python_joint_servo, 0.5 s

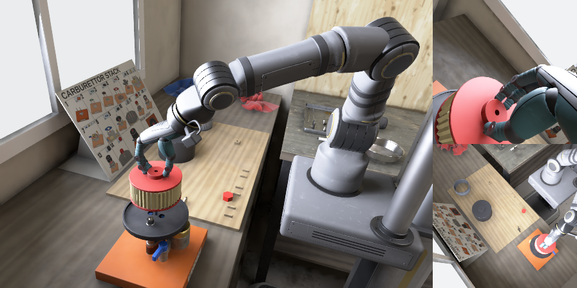R joints -94 29 -60 95 -1 42 44, 443 314 1071, -1 -1 -100, 100 0 -1, 27, tips 13 17 104, 20 57 105, 5 56 105. Torso joints 585. Base. Camera 209 779 1430, 21 -84 -49, -95 -29 9
arm.servo_j([-1.639, 0.498, -1.039, 1.650, -0.015, 0.740, 0.772])
arm.gripper.move(0.027)
arm.move_thumb(0.013, 0.017, 0.104)
arm.move_index(0.020, 0.057, 0.105)
arm.move_middle(0.005, 0.056, 0.105)
torso.move(0.585)
base.move(0.000, 0.000, 0.000)

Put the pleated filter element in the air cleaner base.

arm.servo_j([-1.628, 0.517, -1.028, 1.659, -0.011, 0.725, 0.772])
arm.gripper.move(0.012)
arm.move_thumb(0.013, 0.032, 0.102)
arm.move_index(0.019, 0.049, 0.103)
arm.move_middle(0.005, 0.050, 0.103)
